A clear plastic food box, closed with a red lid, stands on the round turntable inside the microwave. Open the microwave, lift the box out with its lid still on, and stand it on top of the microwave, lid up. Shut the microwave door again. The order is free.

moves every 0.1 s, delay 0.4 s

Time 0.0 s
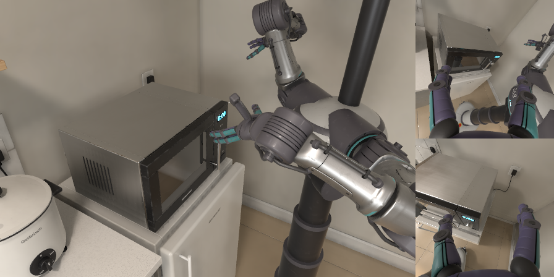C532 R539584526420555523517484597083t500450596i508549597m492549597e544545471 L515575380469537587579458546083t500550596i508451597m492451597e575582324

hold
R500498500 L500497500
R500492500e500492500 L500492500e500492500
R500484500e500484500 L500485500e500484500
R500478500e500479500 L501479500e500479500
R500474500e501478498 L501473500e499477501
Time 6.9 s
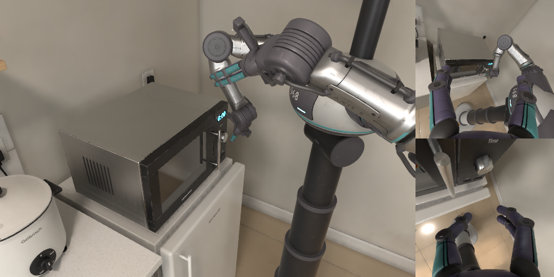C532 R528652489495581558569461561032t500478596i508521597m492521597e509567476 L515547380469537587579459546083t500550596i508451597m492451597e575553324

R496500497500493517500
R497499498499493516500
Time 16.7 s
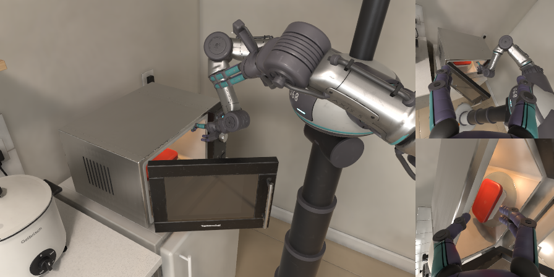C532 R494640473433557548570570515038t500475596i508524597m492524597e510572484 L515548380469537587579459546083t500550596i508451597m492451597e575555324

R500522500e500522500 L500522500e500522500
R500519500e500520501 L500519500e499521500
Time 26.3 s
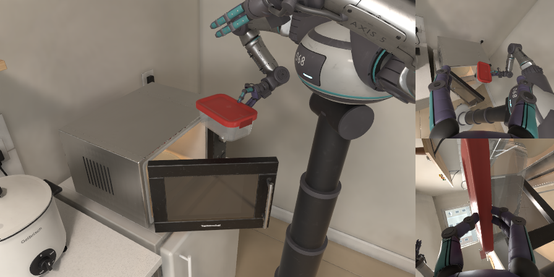C532 R528613477423531444525595519011t500489594i508511596m492511596e529555515 L515526380469537587579458546083t500550596i508451597m492451597e575532324

R473498505500511500500
R464496506500514500500
R459494508500517501500
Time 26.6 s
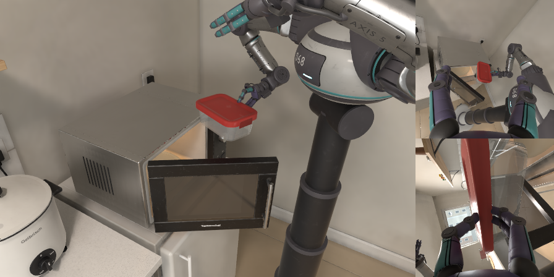C532 R528612477423531444525595519011t500489594i508511596m492511596e529555514 L515526380469537587579458546083t500550596i508451597m492451597e575532324

R457494509500518501500
R458493510500518500500
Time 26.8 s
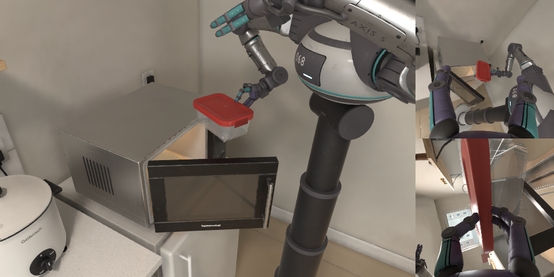C532 R524612477421531448527595516011t500489594i508511596m492511596e529554514 L515526380469537587579459546083t500550596i508451597m492451597e575532324

R458493511500517500500
R459493511500517500500
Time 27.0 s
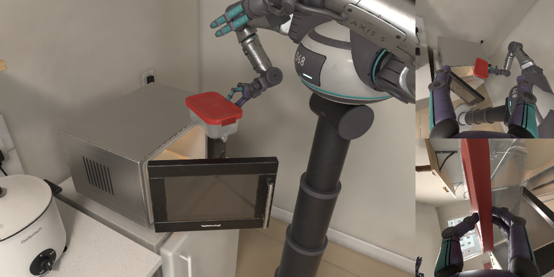C532 R516612478416531456528595514011t500489594i508511596m492511596e528551513 L515526380469537587579459546083t500550596i508451597m492451597e575532324

R461494511500518500500
R463496510500518500500e491496491
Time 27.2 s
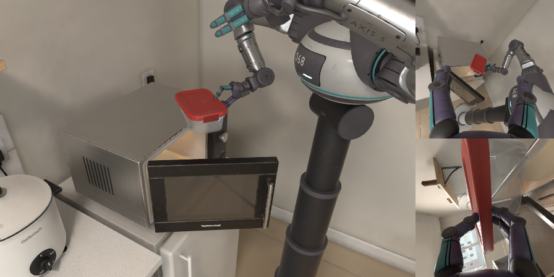C532 R507611480410531468529595510011t500489594i508511596m492511596e527548513 L515526380469537587579459546083t500550596i508451597m492451597e575532324

R465498510500518500500
R469500509500518500500
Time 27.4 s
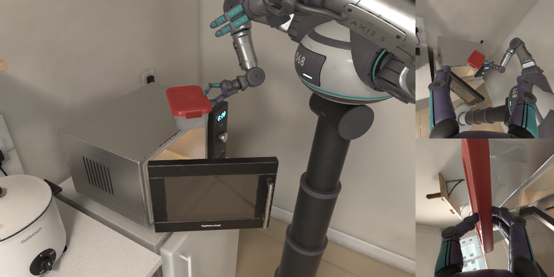C532 R497609483407531480531595506011t500489594i508511596m492511596e527545512 L515526380469537587579459546083t500550596i508451597m492451597e575532324

R473503509500517501500
R479506507500515501500
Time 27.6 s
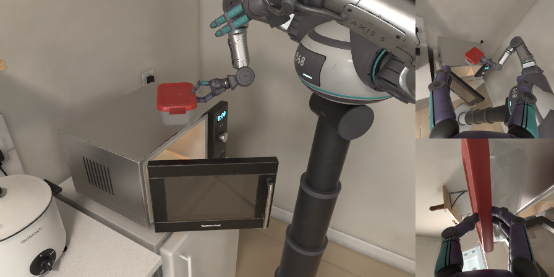C532 R489608485405531492531595502011t500489594i508511596m492511596e526544511 L515526380469537587579459546083t500550596i508451597m492451597e575532324

R486508505500512500500
R492512503500508500500
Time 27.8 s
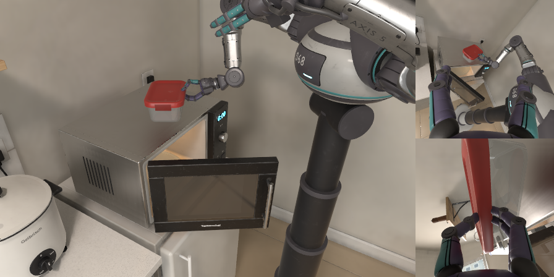C532 R481608487405532505531595498011t500489594i508511596m492511596e523544508 L515526380469537587579459546083t500550596i508451597m492451597e575532324

R496515501500505500500
R499515500
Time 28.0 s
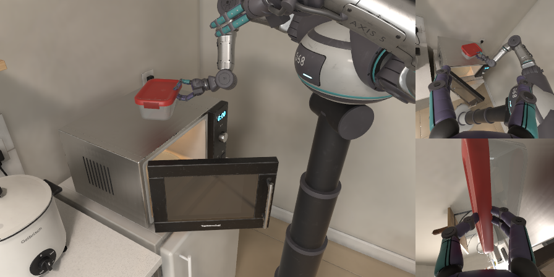C532 R474609489407531517531595494011t500489594i508511596m492511596e521545506 L515526380469537587579459546083t500550596i508451597m492451597e575532324

R500513500t500524485i500477487m500478488
R501508500t500509496i500491497m500492497
